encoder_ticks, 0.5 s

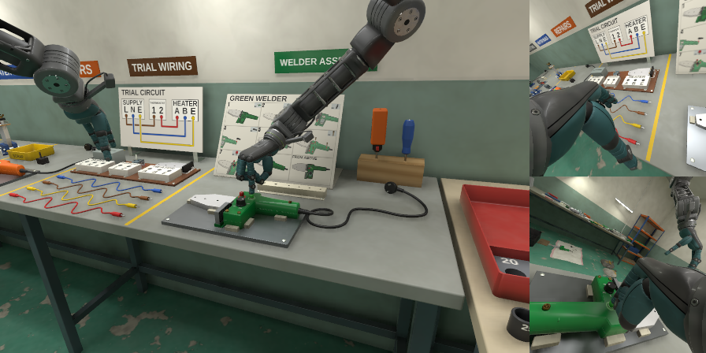R joints 35 32 -102 80 124 -41 -112, 179 -40 72, -25 25 -94, -46 82 34, 0, tips 21 44 80, 17 47 124, 6 44 74, -10 40 66. L joints -55 62 -15 130 -29 -44 100, 223 300 195, 5 -14 -99, -97 -25 -1, 96, tips 15 12 123, 21 -106 124, 4 -106 125, -13 -107 122. Torso joints 638. Base. Camera -571 6 399, 93 -10 -36, -13 -99 -4
2444,2416,886,2954,3457,1581,779,0,21,44,80,17,47,124,6,44,74,-10,40,66,1421,2757,1874,3529,1723,1548,3190,96,15,12,123,21,-106,124,4,-106,125,-13,-107,122,638,0,0,2048

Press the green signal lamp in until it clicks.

2478,2434,858,3005,3447,1605,817,0,21,44,80,17,48,124,6,44,74,-10,39,66,1419,2759,1875,3530,1723,1547,3190,96,15,12,123,21,-106,124,4,-106,125,-13,-107,122,637,0,0,2048
